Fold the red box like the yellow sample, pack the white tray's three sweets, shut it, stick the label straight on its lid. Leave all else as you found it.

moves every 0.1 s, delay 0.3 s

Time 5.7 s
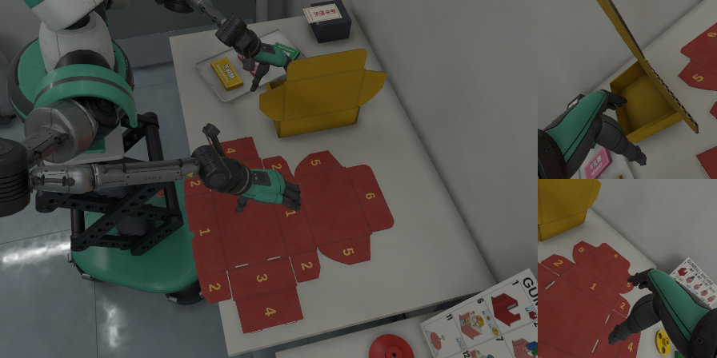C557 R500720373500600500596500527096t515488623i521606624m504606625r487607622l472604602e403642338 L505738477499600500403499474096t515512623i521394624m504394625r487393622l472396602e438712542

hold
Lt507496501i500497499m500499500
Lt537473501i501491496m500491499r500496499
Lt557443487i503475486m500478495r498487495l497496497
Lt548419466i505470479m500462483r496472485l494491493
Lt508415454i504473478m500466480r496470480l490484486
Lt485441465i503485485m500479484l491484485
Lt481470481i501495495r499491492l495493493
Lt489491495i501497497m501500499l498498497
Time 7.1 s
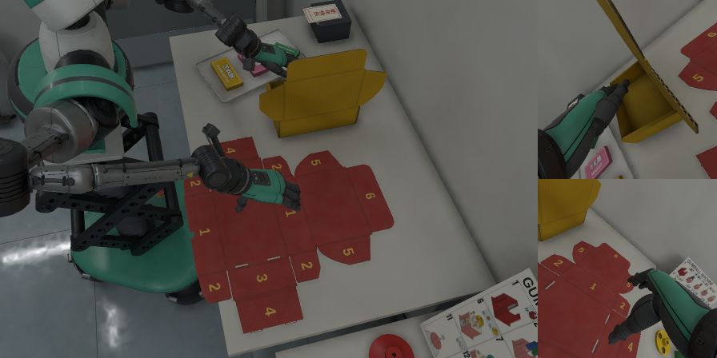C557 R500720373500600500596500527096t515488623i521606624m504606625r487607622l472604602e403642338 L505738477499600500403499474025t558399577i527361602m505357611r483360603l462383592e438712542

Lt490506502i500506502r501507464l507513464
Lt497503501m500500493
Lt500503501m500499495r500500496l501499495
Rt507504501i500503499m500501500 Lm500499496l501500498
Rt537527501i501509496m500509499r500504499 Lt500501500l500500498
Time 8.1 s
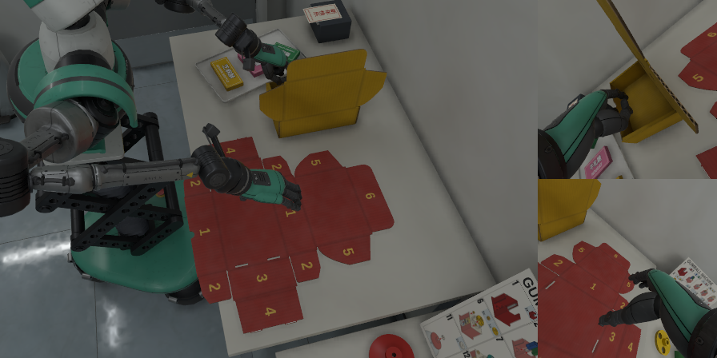C557 R500720373500600500596500527088t554514623i522616620m504618624r487612620l471605602e403642338 L505738477499600500403499474000t533422595i529390621m506460564r490463558l478463555e438712542

Rt489509495i501503497m500501499l498502497
Rt496497506i501494506m500476516r500488510l499498501
Rt491489513i502483513m500419518r503439521l502475513
Rt484483516i502476517m501394478r506402492l511434504
Rt478483512i501479512m501423442r506416449l516424470
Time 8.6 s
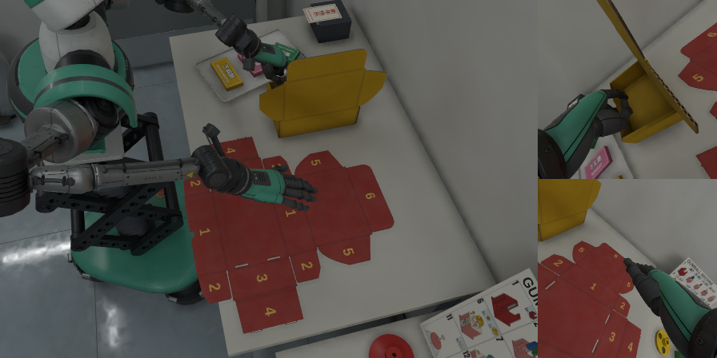C557 R500720373500600500596500527030t560601576i526640602m505652603r483643600l462618591e403642338 L505738477499600500403499474000t533422594i529390621m506460564r490463558l478462555e438712542

Rt483491504i501487507r503461440l511453450
Rt491495502l506488462
Rt497498499m500500494l502501485
Rt500497501i500499500m500501497
B495499500
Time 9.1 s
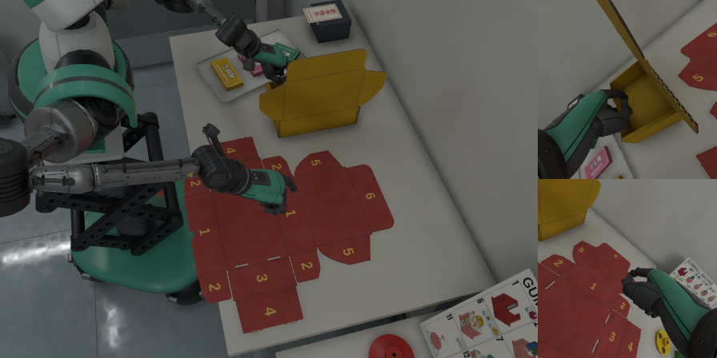C557 R500720373500600500596500527000t535582594i529613620m505540571r490537569l476536570e403642338 L505738477499600500403499474000t533422594i529390621m506460564r490463558l478462555e438712542

Rt500498500m500500499 B484497500
B468494501
B455492501
B446490501
L496497498 B444490501
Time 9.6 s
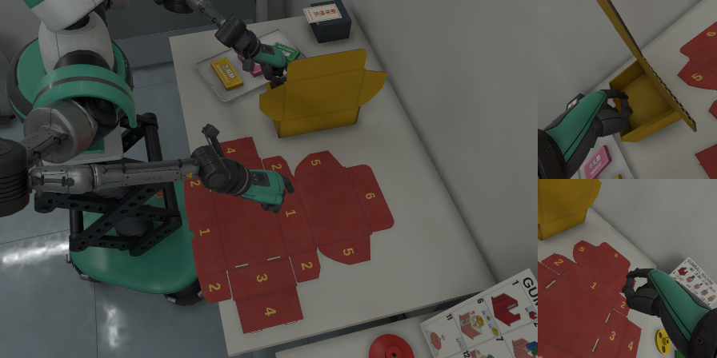C557 R499721373500600500596500527000t533579595i529610621m505541564r490538559l478537555e400642337 L504739476499600500403499474000t533422594i529390621m506460564r490463558l478462555e436712541

B448491501
B457492501
B470494501
B485497500
B496498500
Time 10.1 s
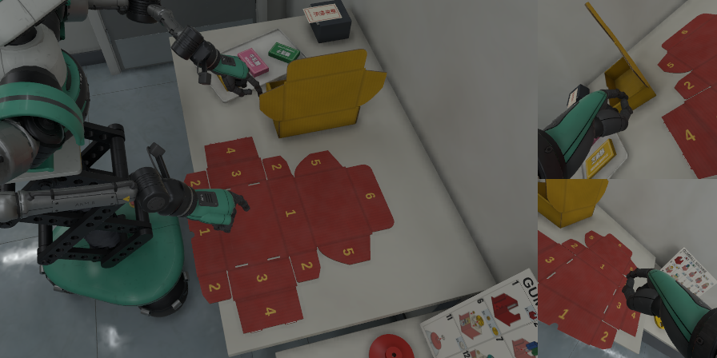C557 R473720360501600501596499527000t533578594i529610621m505540564r490538559l478537555e377642325 L478738464500600500404500474000t533422595i529390621m506460564r490463558l478462555e411712529

B499494501
B497487502
B494480502
B492474502
B490470503
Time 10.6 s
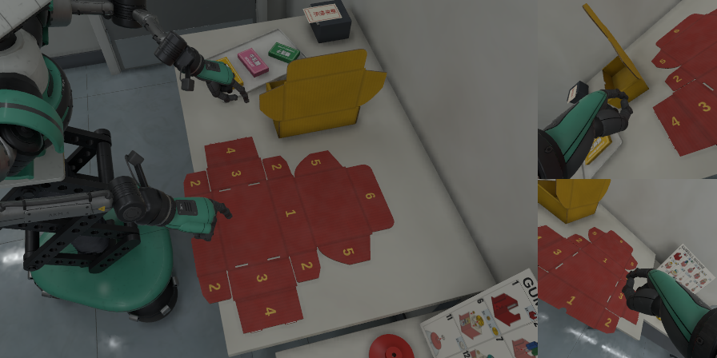C557 R467720357500600500596500527000t533578594i529610621m505540564r490538559l478537555e370642321 L471739461499600500404499473000t533422595i529390621m506460564r490463558l478462555e403712525

B489465504
B489461505
B488457505
B487454505
B486452505
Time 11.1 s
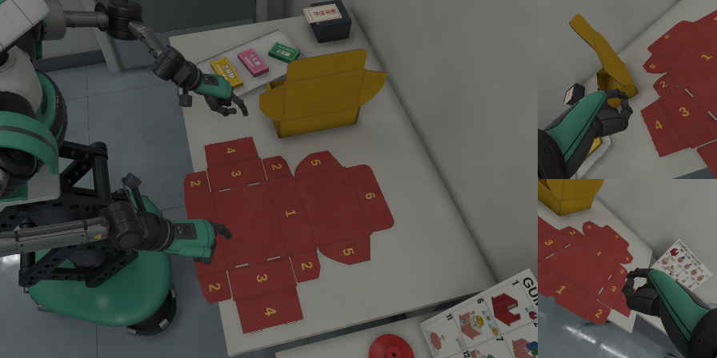C557 R467721343500600500596500528000t533578594i529610621m505540564r490538559l478537555e370642306 L470738447499600500404499473000t533422595i529390621m506460564r490463558l478462555e402712511

B485450506
B485449506
B485449506
B486450506
B486451506
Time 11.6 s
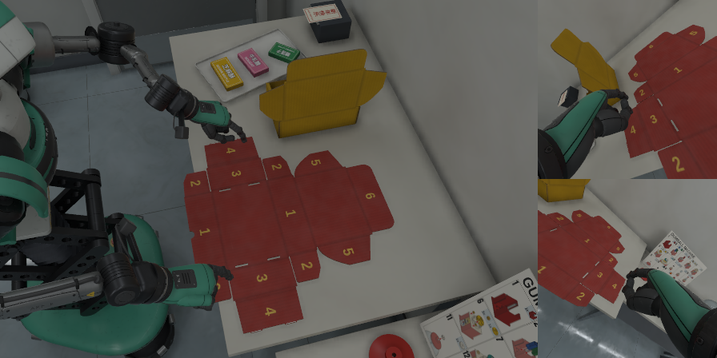C557 R468721320500600500595500530000t533578594i529610621m505540564r490538559l478537555e373642281 L470738424499600500404499471000t533422595i529390621m506460564r490463558l478462555e400712486

B486453505
B487455505
B488459505
B489463504
B490468503
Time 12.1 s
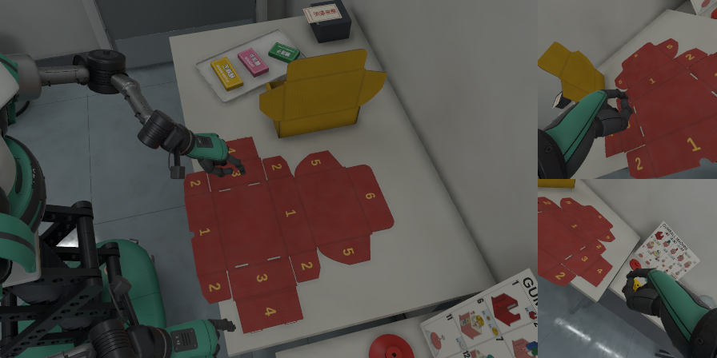C557 R471721295500600501595500532000t533578594i529610621m505540564r490538559l478537555e376642254 L470738399499600500405499469000t533422595i529390621m506460564r490463558l478462555e399712460

B492472503
B494478503
B495484502
B497490501
hold
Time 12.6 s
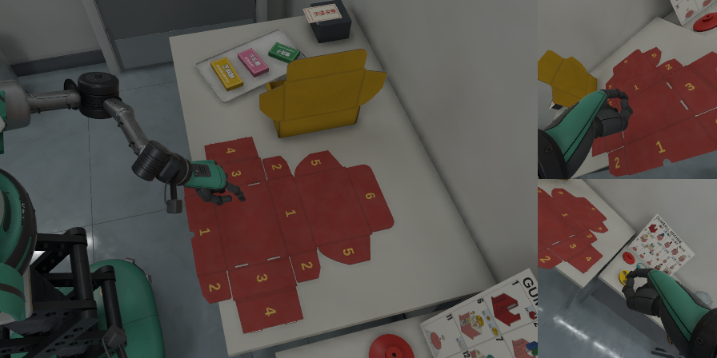C557 R472721277500600501594500533000t533578594i529610621m505540564r490538559l478537555e378642235 L470738381499600500406499467000t533422595i529390621m506460564r490463558l478462555e398712441

hold
hold
R510511517500500498500 L504507521500502497500
R520522532501499496500 L507514541501505495500
R524528542502498495500e551511499 L509519553501506494500
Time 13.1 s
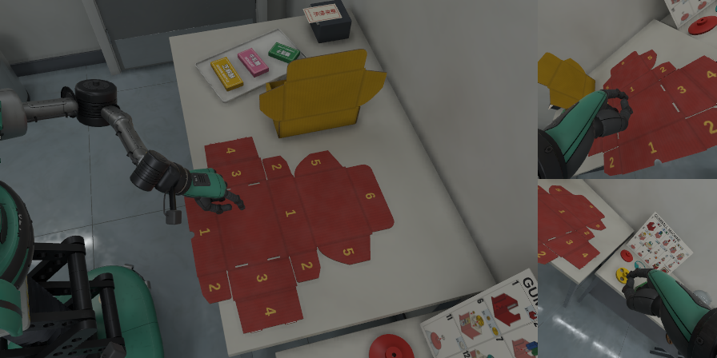C557 R473721273500600501594500534000t533578594i529610621m505540564r490538559l478537555e379642230 L470738376499600500406499467000t533422595i529390621m506460564r490463558l478462555e398712437

R525528543502498495500 L510519553501506494500
R525528542502498494500 L509518551502506494500
R524527540503499494500 L509517549502506493500
R522523536503499494500 L508515544501505494500e473495519
R519520530502500495500 L507513538501504495500
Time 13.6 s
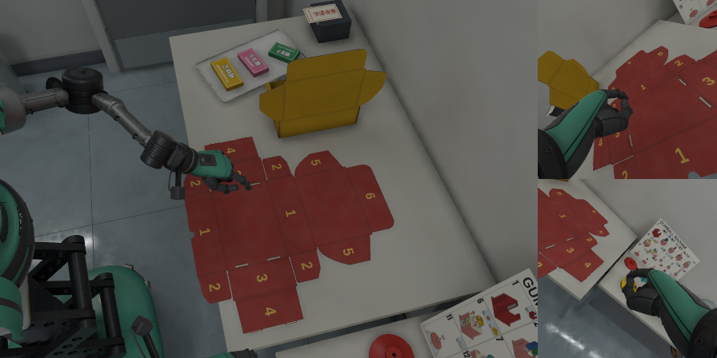C557 R482731289505600502593494536000t533578594i529610621m505540564r490538559l478537555e398647230 L474745396507600501404507474000t533422595i529390621m506460564r490463558l478462555e386713449

R518519527501500496500e515593505 L507512536501504495500
R520522531502500495500e514596520 L508515541501505495500
R523526539502499495500e516584532 L509516547501506494500
R524528543501498495500 L510518551501506494500
R524527543501498494500 L509520549501505494500
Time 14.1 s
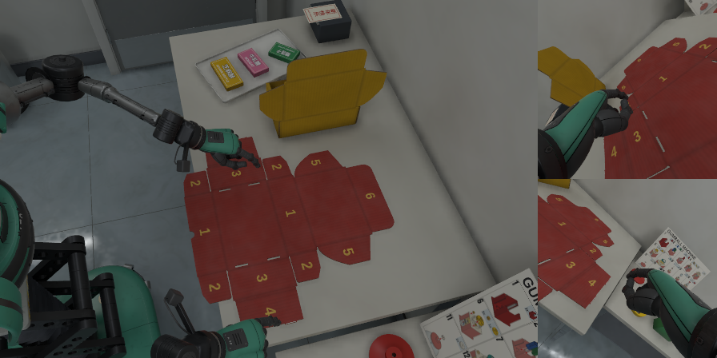C557 R493743306513599506592486537000t533578594i529610621m505540564r490538559l478537555e413688226 L479753418517599502403517484000t533422595i529390621m506460564r490463558l478462555e373711457

R524528542502499494500 L504529533500504495500
R522529538502499494500 L499535516
R513535526 L498531504
R504538513501499497500 L499521501
R500532504 L500510499
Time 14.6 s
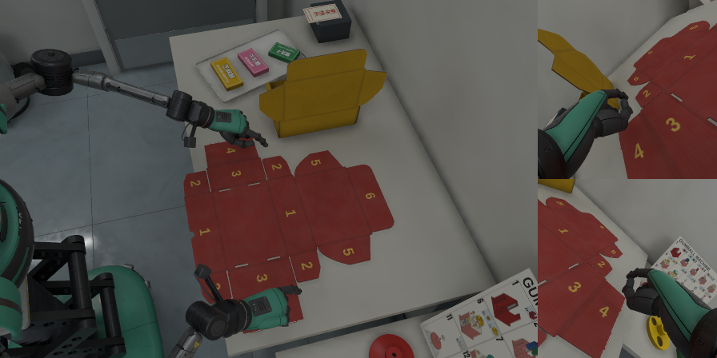C557 R506757327521597509589477538000t533578594i529610621m505540564r490538559l478537555e422722246 L484765442526596502404526493000t533422594i529390621m506460564r490463558l478462555e366711460

R499522500
R500511499
hold
Ri499498501
hold
